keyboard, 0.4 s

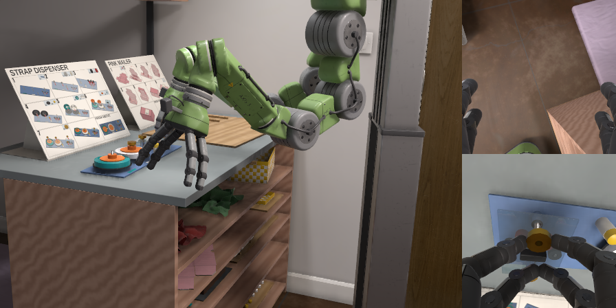R -215 377 1809, -34 94 5, -15 0 -99, 21, tips 18 -18 146, 18 19 146, -18 5 146, -18 -6 146. L -119 316 1100, -33 91 -26, -75 -8 66, 126, tips 18 74 147, 18 -74 147, -18 -74 147, -18 74 147. Base. Camera 449, 1 24 97, 100 -3 0

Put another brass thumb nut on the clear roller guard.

R> d1 f2 x15 index 0 1 1
